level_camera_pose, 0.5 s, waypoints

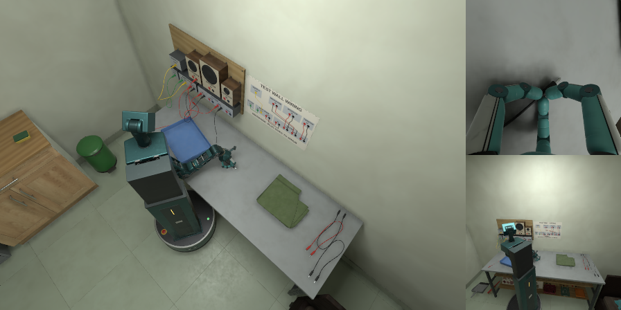R -16 1614 877, 44 85 -30, -13 -27 -95, 7, tips 0 -11 137, 11 7 136, -10 6 137. Base. Camera 1620, 0 86 52, 100 0 0
R496903469544585470487473405007t500500500i500500500m500500500 B500500500

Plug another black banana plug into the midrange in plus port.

R496902469544585470487473405000t500503497i496497498m505497495
